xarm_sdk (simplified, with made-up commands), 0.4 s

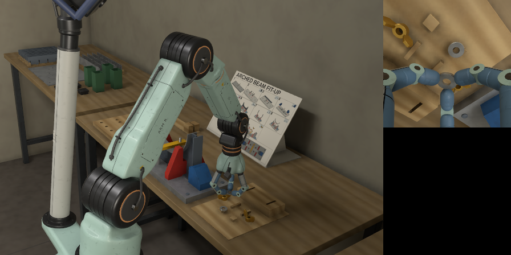R 437 122 923, 2 -1 -100, -24 97 -2, 20, tips 0 -19 132, 16 9 132, -15 9 132. Base. Camera -413 -840 1706, 53 75 -40, 82 -57 4
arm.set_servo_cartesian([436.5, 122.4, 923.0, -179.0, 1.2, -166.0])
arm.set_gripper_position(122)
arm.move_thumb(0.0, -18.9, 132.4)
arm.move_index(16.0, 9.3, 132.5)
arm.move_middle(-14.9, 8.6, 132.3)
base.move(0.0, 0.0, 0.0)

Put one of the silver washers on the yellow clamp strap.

arm.set_servo_cartesian([479.1, 213.7, 953.8, -177.9, 4.8, -132.7])
arm.set_gripper_position(32)
arm.move_thumb(0.0, -15.9, 130.4)
arm.move_index(12.5, 7.3, 130.5)
arm.move_middle(-11.9, 6.1, 130.3)
base.move(0.0, 0.1, 0.0)
